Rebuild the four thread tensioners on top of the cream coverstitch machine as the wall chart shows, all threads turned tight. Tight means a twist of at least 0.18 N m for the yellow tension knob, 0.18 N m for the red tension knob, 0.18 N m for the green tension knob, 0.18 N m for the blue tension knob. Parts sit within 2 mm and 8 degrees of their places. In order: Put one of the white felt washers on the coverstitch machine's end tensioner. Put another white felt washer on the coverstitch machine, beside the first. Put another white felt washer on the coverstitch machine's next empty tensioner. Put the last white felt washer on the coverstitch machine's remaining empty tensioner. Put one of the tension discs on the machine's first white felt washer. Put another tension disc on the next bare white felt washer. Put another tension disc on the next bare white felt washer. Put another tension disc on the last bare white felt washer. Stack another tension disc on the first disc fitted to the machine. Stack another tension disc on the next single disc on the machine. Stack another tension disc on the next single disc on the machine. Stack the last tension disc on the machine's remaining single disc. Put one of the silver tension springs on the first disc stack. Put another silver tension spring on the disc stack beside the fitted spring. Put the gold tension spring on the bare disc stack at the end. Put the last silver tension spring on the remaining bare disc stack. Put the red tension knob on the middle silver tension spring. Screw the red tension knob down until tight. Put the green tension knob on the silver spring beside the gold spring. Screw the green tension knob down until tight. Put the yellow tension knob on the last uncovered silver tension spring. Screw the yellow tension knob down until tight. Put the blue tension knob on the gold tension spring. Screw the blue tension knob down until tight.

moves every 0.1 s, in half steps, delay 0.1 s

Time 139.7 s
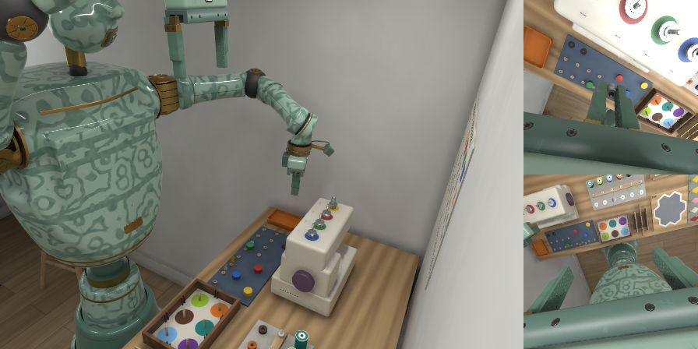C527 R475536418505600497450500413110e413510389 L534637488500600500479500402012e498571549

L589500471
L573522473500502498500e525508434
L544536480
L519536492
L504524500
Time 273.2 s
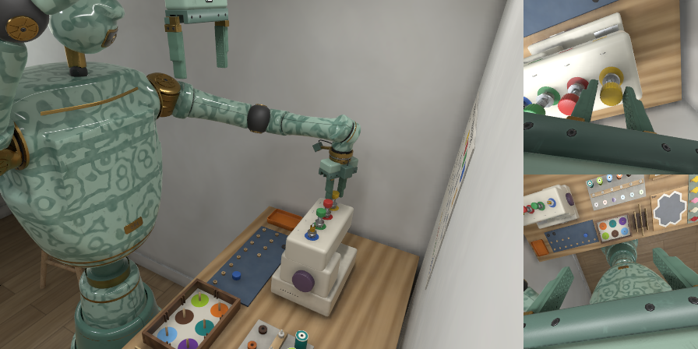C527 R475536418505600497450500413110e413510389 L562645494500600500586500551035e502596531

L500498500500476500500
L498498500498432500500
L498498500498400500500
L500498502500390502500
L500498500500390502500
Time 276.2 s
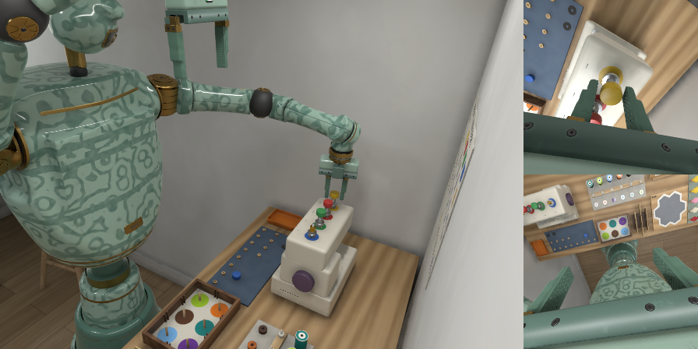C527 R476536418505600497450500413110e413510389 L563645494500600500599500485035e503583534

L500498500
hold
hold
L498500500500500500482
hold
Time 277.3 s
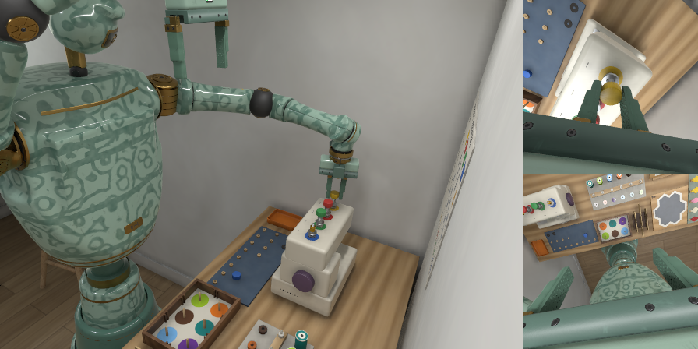C527 R476536418505600497450500413110e413510389 L563644494500600500597500474026e503583534

L498500500500612498500
L498498500500612498500e500504500
L498498500500612498500
L498498500500612498500
L498498500498610498500
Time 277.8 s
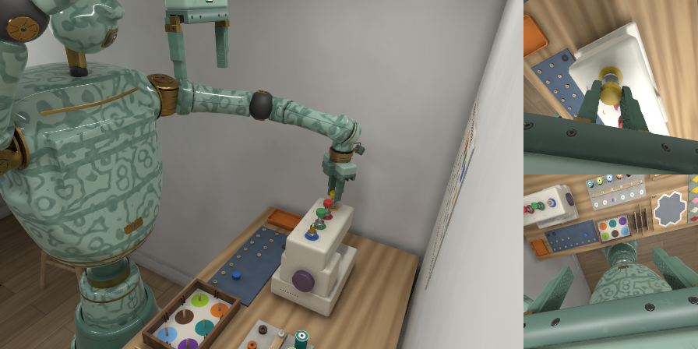C527 R476536418505600497450500413110e413510389 L563644494500600500529500404026e503585534

L498498500498610498500
L498498500498610498500
L498498498500612498500
L498498498500612498500
L498498498500610498500
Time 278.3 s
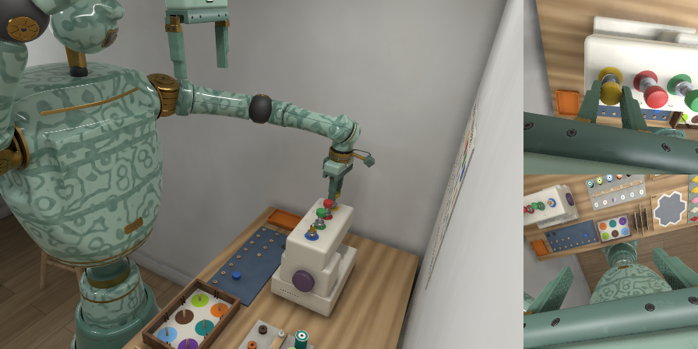C527 R476536418505600497450500413110e413510389 L563644494500600500434500425026e503588534

L498498498500610498500
L498498498498612496500
L498498498498612496500e498504504
L498498498500612496500
L498498498500610496500
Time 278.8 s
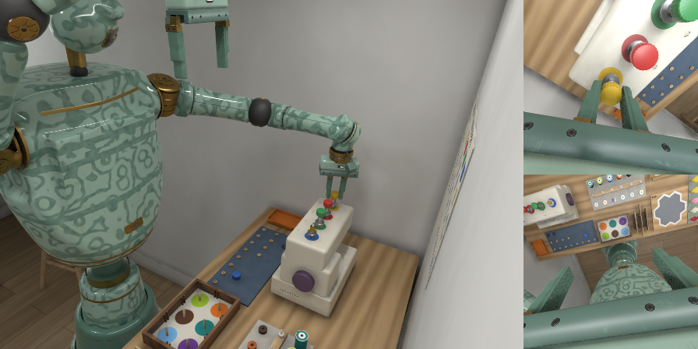C527 R476536418505600497450500413110e413510389 L563645494499600500402499517026e502591533

L498498498500610496500
L498498498498612498500
L498498498498612498500
L498498498498612498500
L498498498498612498500
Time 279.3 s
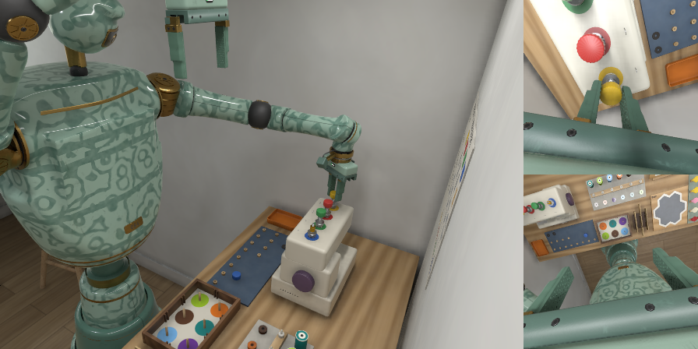C527 R476536418505600497450500413110e413510389 L563645494499600501463499593026e502593532

L498498498498610498500
L498498498498612498500
L498498500498612498500
L498498500498612498500
L498498500498586498500
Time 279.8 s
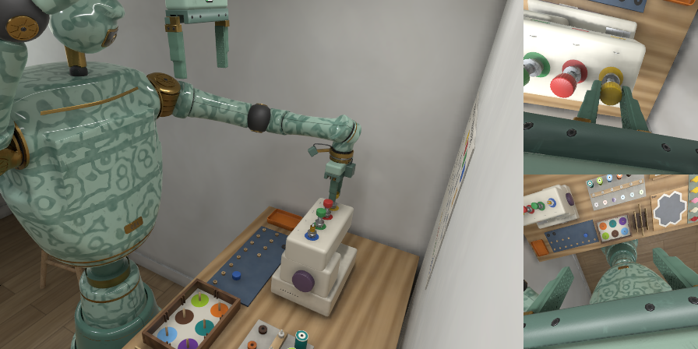C527 R476536418505600497450500413110e413510389 L563645494500600501560500580026e502595531

L498498500498544498500
hold
hold
L498498500500500500510
L498498500500500500509
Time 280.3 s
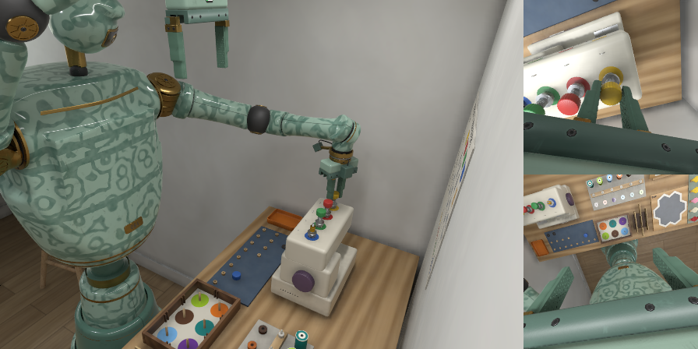C527 R476536418505600497450500413110e413510389 L563645494500600500586500551026e501596531

hold
hold
L500498500500492500500
L500498500500454500500
L498498500500414500500
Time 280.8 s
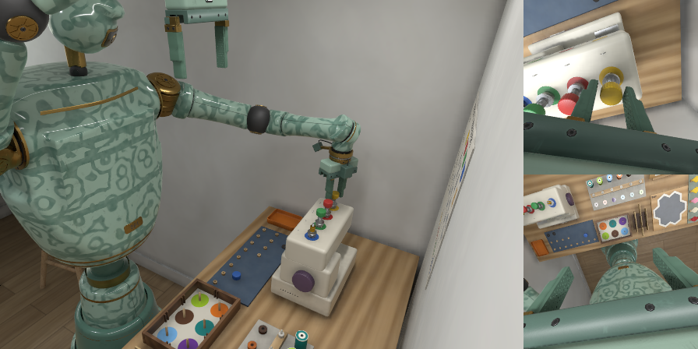C527 R476536418505600497450500413110e413510389 L563645494500600500585500553035e501596531

L498498500500394500500
L498500500500388502500e503486506
L500500500500388502500
L500498500500388502500
L500498500498390502500
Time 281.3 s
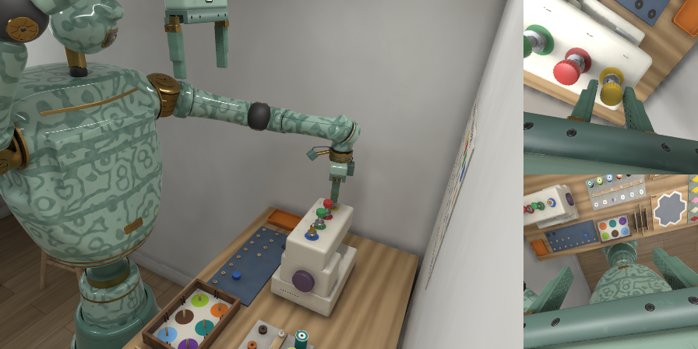C527 R476536418505600497450500413110e413510390 L563645494500600500511500599035e502594532

L498498502500388500500
L498498502500388500500
L498498500500388502500
L500498500498388502500
L500500500500390502500
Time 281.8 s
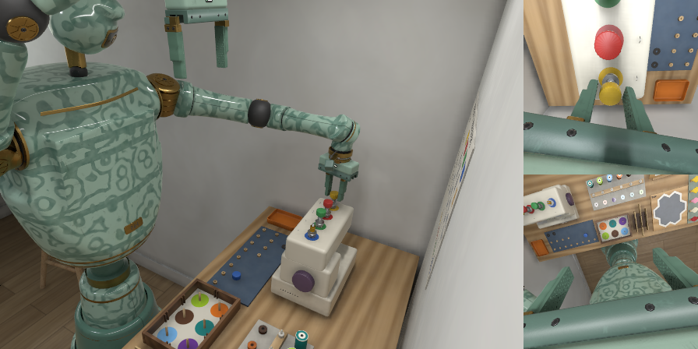C527 R476536418505600497450500413110e413510390 L563644494500600500421500561035e502592533

L498500500500390502500
L498498498500388502500
L500498500500388502500
L500500500500388502500
L498500500500390500500
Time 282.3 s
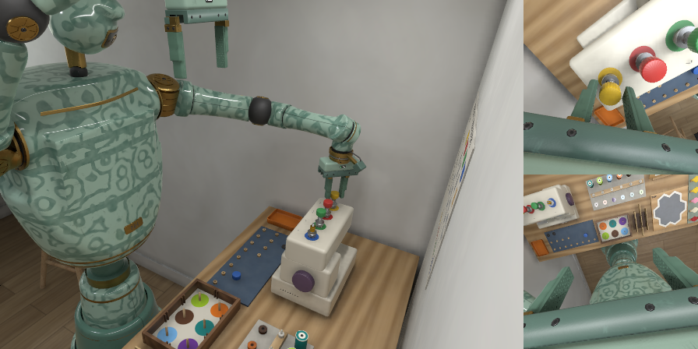C527 R476536418505600497450500413110e413510390 L563644494500600500411500455035e503589533

L498498500500390500500
L498498502498390502500
L500498502498388502500
L500498500500388502500
L498500500500388502500e502482502
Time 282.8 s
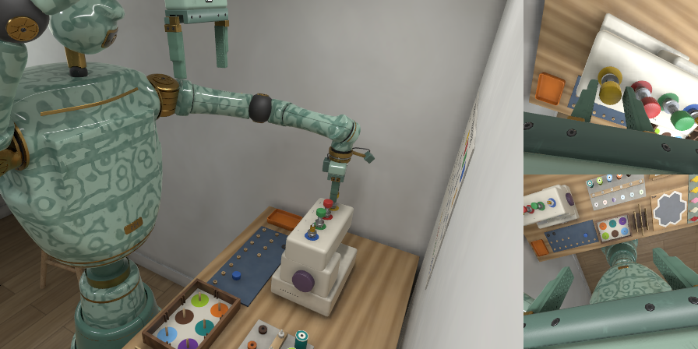C527 R476536418505600497450500413110e413510390 L563644494500600500481500402035e503587534

L498500500500390500500
L500498502500390500500
L498498500498390502500
L498498500498390502500
L500498500500390502500
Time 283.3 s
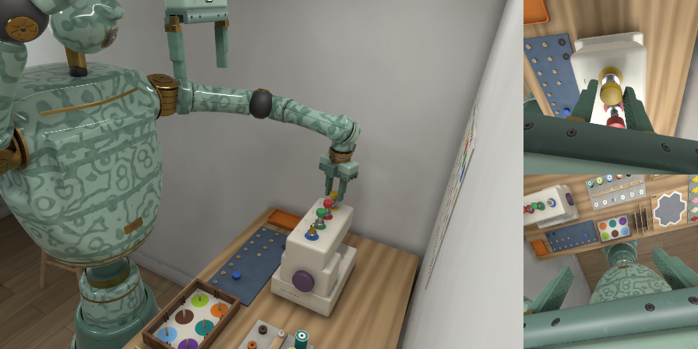C527 R475536418505600497450500413110e413510389 L562644494500600500574500432035e503584535

L500498500500394500500
L498500500500432500500
hold
hold
L500498500500500500500
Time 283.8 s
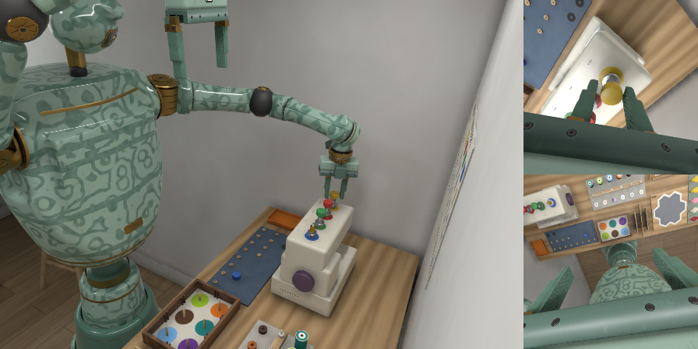C527 R476536418505600497450500413110e413510389 L562645494500600500600500496035e503582535

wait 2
L498498500500502500482
hold
L498500500500500500500
hold
L498500500500508500500
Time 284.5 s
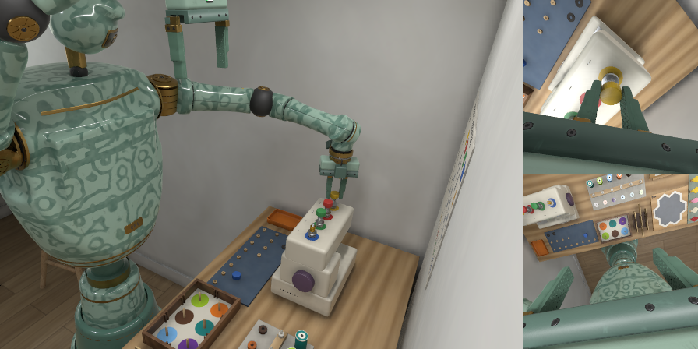C527 R476536418505600497450500413110e413510389 L563644494500600500600500496027e503582535

L498500500500546500500
L498500500500586500500
L498500500500606498500
L498500500500612498500
L498500500500612498500
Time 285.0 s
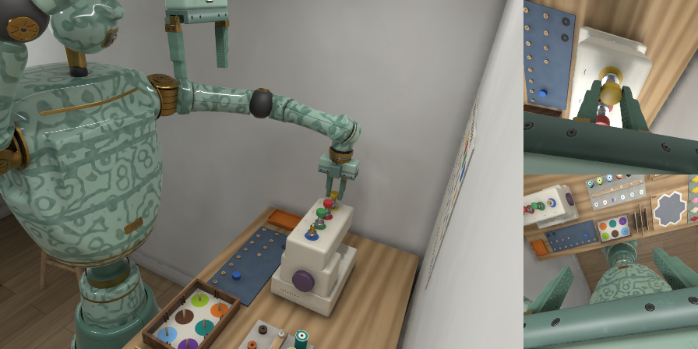C527 R476536418505600497450500413110e413510389 L563644494500600500579500438027e503584534

L498498500500612498500
L498498500500612498500
L498498498500614498500
L498498498498612496500
L498498500498612498500
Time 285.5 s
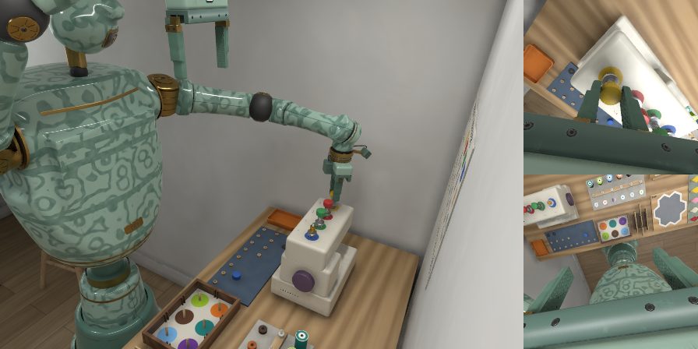C527 R476536418505600497450500413110e413510389 L563644494500600500488500401027e503587534

L498498500500612498500e498504502
L498498500500612498500
L498498498500612498500
L498498498500612498500
L498498498500612498500
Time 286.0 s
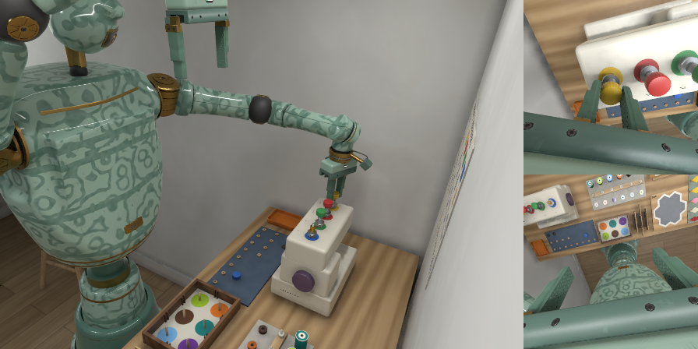C527 R476536418505600497450500413110e413510389 L563644494500600500413500450027e503589534

L498498498500612498500
L498498498500612496500
L498498498500614496500
L498498498498614496500
L498498498498612498500
